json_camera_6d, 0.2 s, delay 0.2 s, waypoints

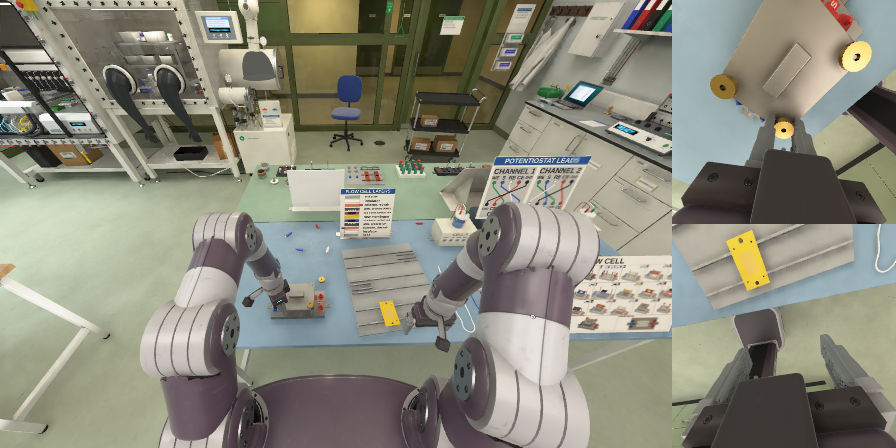R 258 309 663, 0 72 69, 100 -1 1, 94. L -202 292 813, 0 72 69, 50 60 -62, 25. Base. Camera 868, 0 -72 -69
{"right": {"position": [0.258, 0.309, 0.663], "rotation": [-0.011, -0.694, 0.719, 1.000, -0.008, 0.008], "gripper": 0.094}, "left": {"position": [-0.202, 0.292, 0.813], "rotation": [0.863, -0.348, 0.365, 0.505, 0.598, -0.623], "gripper": 0.025}, "base": [0.000, 0.000, 0.000]}

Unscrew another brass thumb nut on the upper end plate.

{"right": {"position": [0.258, 0.309, 0.663], "rotation": [-0.011, -0.689, 0.724, 1.000, -0.008, 0.008], "gripper": 0.094}, "left": {"position": [-0.202, 0.292, 0.813], "rotation": [0.090, -0.693, 0.715, 0.996, 0.060, -0.067], "gripper": 0.019}, "base": [0.000, 0.000, 0.001]}
